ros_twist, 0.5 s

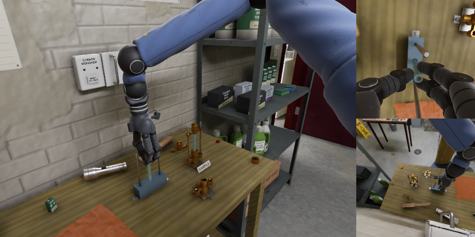R 685 -423 980, -8 1 -100, -95 29 8, 2, tips 0 -14 177, 15 11 178, -15 10 178. Base. Camera 250 100 1415, 46 -80 -39, -87 -48 -3

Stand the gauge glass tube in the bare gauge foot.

twist: {linear: {x: 0.002, y: 0.000, z: 0.069}, angular: {x: 0.00, y: 0.00, z: 0.00}}
gripper: {position: 0.000}
thumb: {thumb_x: 0.000, thumb_y: 0.000, thumb_z: 0.000}
index: {index_x: 0.000, index_y: 0.000, index_z: 0.000}
middle: {middle_x: 0.000, middle_y: 0.000, middle_z: 0.000}
cmd_vel: {linear: {x: 0.000, y: 0.000}, angular: {z: 0.000}}
